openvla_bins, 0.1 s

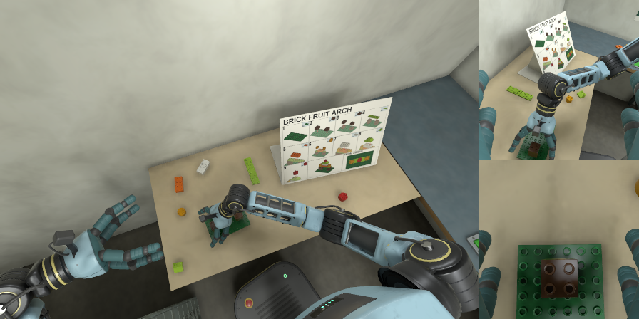R -106 248 862, -46 59 67, -42 -81 42, 110, tips 19 -64 131, 19 63 132, -19 62 132, -19 -63 132. L -203 141 488, 80 -37 47, 59 60 -53, 112, tips 19 66 131, 19 -66 131, -19 -66 131, -19 66 131. Base. Camera 1708, -3 -45 -89

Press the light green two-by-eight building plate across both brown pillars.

128 128 128 128 128 128 255 128 128 128 128 128 128 128 128 128 128 128 128 128 128 128 128 128 128 255 128 128 128 128 128 128 128 128 128 128 128 128 128 128 128
